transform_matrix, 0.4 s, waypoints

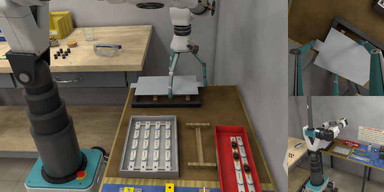R 514 112 735, 1 0 -100, -100 1 -1, 162, tips 0 -86 201, 76 44 200, -76 43 200. Camera 483 -774 1234, -12 84 -52, 99 9 -7
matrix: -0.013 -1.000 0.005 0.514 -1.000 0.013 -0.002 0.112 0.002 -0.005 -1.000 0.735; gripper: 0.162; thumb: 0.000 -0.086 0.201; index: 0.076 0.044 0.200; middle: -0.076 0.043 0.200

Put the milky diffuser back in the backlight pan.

matrix: -0.013 -1.000 0.003 0.514 -1.000 0.013 -0.003 0.112 0.003 -0.003 -1.000 0.757; gripper: 0.147; thumb: 0.000 -0.081 0.202; index: 0.066 0.041 0.203; middle: -0.066 0.040 0.203
